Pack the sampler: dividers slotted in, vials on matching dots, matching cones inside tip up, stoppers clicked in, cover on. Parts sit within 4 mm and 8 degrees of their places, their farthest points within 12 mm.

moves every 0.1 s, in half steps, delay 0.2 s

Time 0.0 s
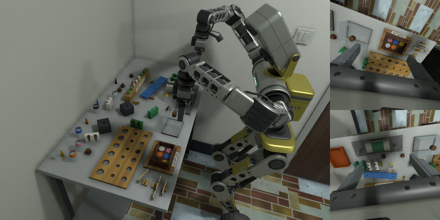C540 R549643516500600500482500402110e595600571 L526654431500600500482500402110e575610379

hold
B500500503
B500500511
B500500522
R500500498 B500500533
L502500498 B500500543
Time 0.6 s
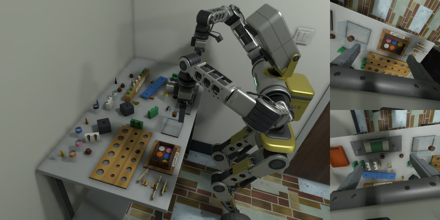C540 R549643514500600500484500401110e593600570 L527654429500600500484500401110e576610378

B500500551
B500500559
R500500498 L500500498 B500500566
B500500572
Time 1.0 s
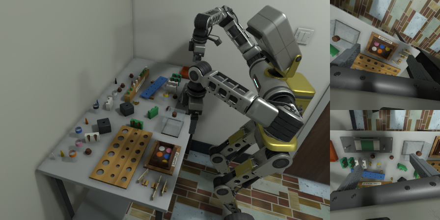C540 R545643500500600500498500400110e582600563 L535654413500600500498500400110e589610371

B500500576
B500500578
B500500579
B500500578
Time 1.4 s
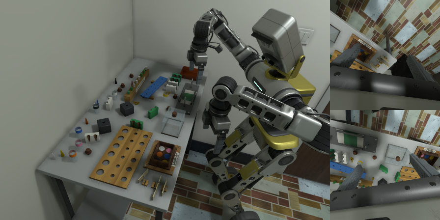C540 R542643478500600500520500402110e566600548 L552654391500600500520500402110e614610362

B500500575
B500500571
B500500566
B500500559
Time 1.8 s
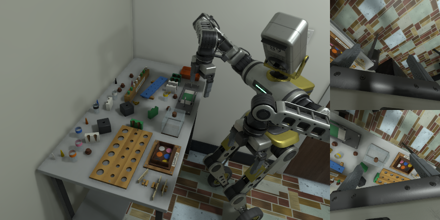C540 R545643454500600500542500409110e551600528 L575654372500600500542500409110e642610358

B500500551
B500500543
B500500533
R498500502 L498500502 B500500522
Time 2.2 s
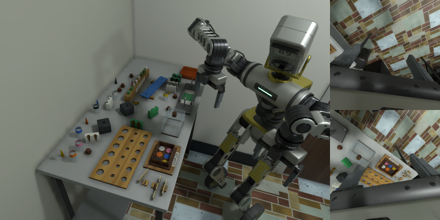C540 R551643438500600500557500418110e544600510 L595654362500600500557500418110e664610360

B500500511
R498500502 L496500503 B504500503
L498500500 B515500500
B530500500
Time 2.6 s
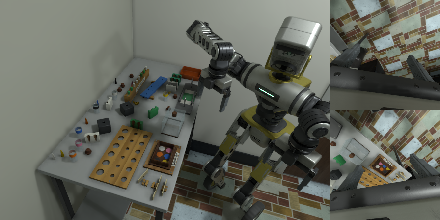C540 R553643433500600500562500421110e542600503 L601654360500600500562500421110e673610362

B544500500
B553500501
B558500501
R500500500 B558500501
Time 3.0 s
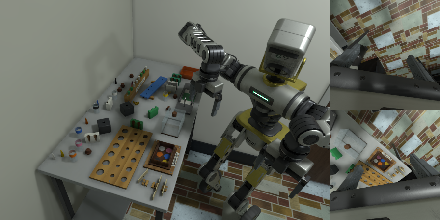C540 R542643424500600500562500421110e533600496 L590654351500600500562500421110e663610355

B554500501
B545500501
B533500500
B519500500
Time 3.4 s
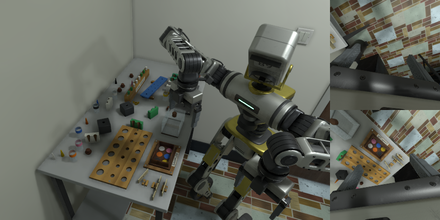C540 R522643408500600500562500421110e513600480 L571654335500600500562500422110e644610339

hold
B500500500
B500500500
B503500500
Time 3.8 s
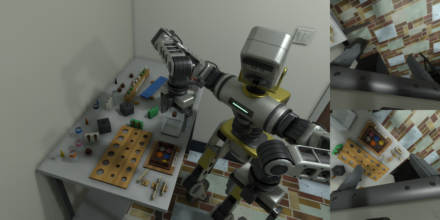C540 R517643404500600500562500422110e505600474 L565654331500600500562500422110e636610333

B504500500
B505500500
B506500500
B507500500
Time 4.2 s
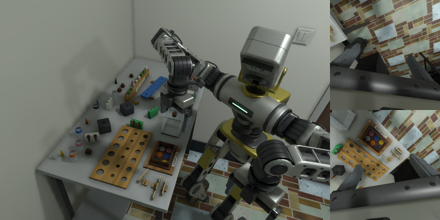C540 R516643403500600500562500422110e505600474 L564654330500600500562500422110e636610333

B507500500
B507500500
B508500500
B509500500
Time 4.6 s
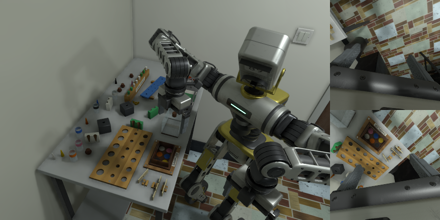C540 R514643402500600500562500422110e502600472 L562654328500600500562500422110e634610331

B509500501
B510500501
B510500500
B510500500
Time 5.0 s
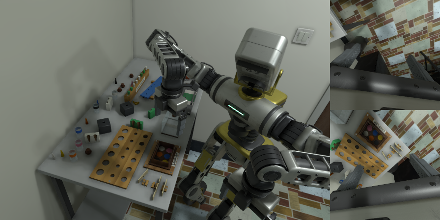C540 R511643399500600500562500422110e500600470 L559654326500600500562500422110e631610329

B510500500
B511500500
B511500500
B511500500
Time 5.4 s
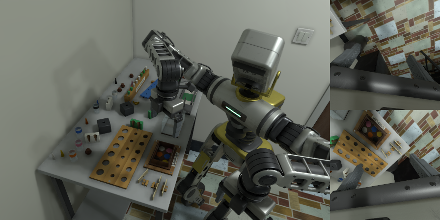C540 R507643396500600500562500422110e496600467 L556654323500600500562500422110e627610326

B511500500
B510500500
B510500500
B510500500
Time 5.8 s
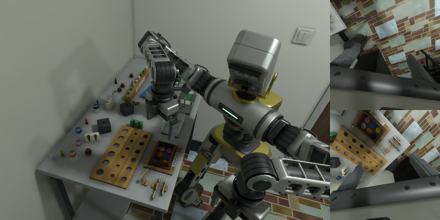C540 R504643393500600500562500422110e492600464 L552654320500600500562500422110e624610323

B509500500
B508500500
B508500501
B508500501
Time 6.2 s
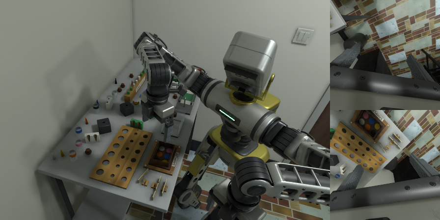C540 R500643391500600500562500422110e489600461 L549654318500600500562500422110e620610320

B507500500
B506500500
B505500500
B505500500
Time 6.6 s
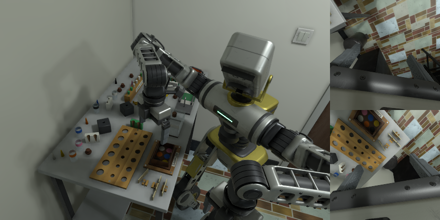C540 R498643389500600500562500422110e486600459 L546654316500600500562500422110e618610318

B504500500
B503500500
hold
hold
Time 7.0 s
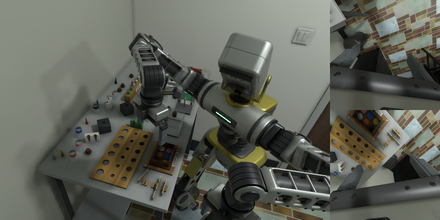C540 R496643387500600500562500422110e485600458 L545654314500600500562500422110e616610317

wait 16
B500500499
B500500493
B500500483
B500500472
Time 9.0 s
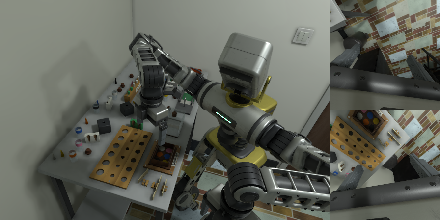C540 R496643388500600500562500422110e484600458 L544654314500600500562500422110e616610317

R498500502 L498500500 B500500462
B500500453
L498500502 B500500445
B500500438
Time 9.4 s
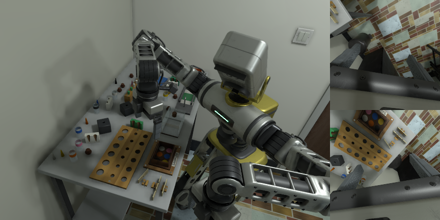C540 R492643396500600500554500416110e487600466 L533654319500600500554500416110e607610315

B500500432
L498500500 B500500427
R500500502 B500500423
B500500421
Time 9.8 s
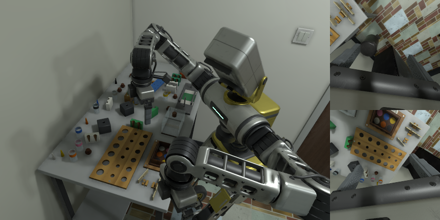C540 R487643415500600500537500407110e494600483 L512654331500600500537500407110e584610313

B500500421
B500500422
B500500425
B500500428
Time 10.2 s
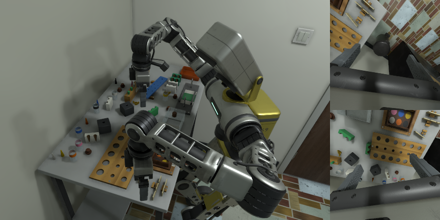C540 R485643440500600500514500401110e509600504 L490654352500600500514500401110e556610317

B500500433
B500500440
B500500448
R500500498 L502500498 B500500456
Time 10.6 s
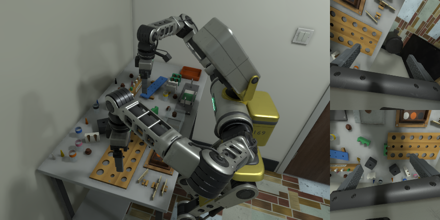C540 R489643461500600500492500400110e526600519 L474654375500600500493500400110e531610327

B500500465
B500500476
R500500498 B500500486
L502500498
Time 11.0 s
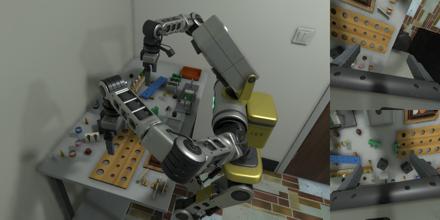C540 R493643473500600500480500402110e538600527 L468654389500600500480500402110e517610335

hold
L500500498
hold
hold
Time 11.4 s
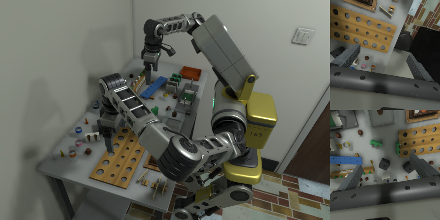C540 R494643474500600500479500402110e541600528 L468654390500600500479500402110e515610336

hold
R500492500e500492500 L500492500e500492500
R500478500e500478500 L500478500e500478500
R500466500e500464500 L500464500e500464500
R500464500e500464500 L500464500e500462500
R500474500e500474500 L500474500e500474500
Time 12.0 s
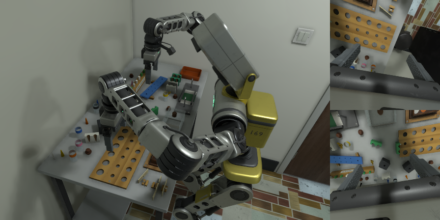C540 R494640474500600500479500402110e541598527 L468651390500600500479500402110e515608336

hold
hold
hold
hold
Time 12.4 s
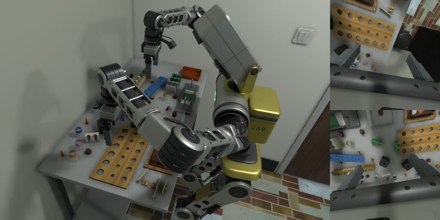C540 R494635474500600500479500402110e541592527 L468646390500600500479500402110e515603336

L513516496500486498460
L529536489499470496460
L541552481499456494460
L547560478501448492467
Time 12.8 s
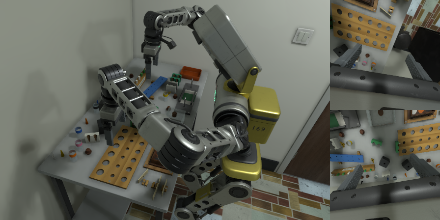C540 R494635474500600500479500402110e541592527 L469647390500600500483500402089e515603336

L551566477501444492500e528528459
L553570477503440491500e527542457
L555568477503440491500e529558453
L555568477503440491500e533570452
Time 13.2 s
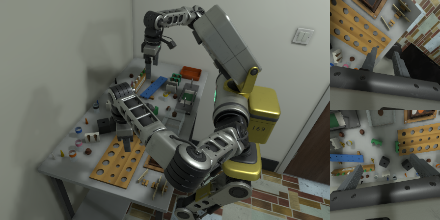C540 R494635474500600500479500402110e541592527 L478660385505600501519500402037e520609328

L555568477505440493500e543570454
L555570477505440493500e553572455
L555570477507440493500e562574459
L551568477507442495500
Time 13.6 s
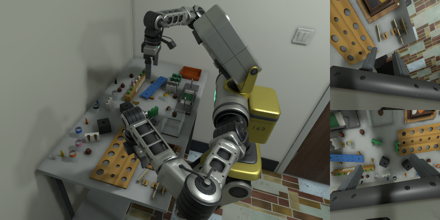C540 R494635474500600500479500402110e541592528 L490675380509599507561500420037e527623318

L542562483505448495500
L532556487505456495500
L521546491504466497500
L511532494502476500500
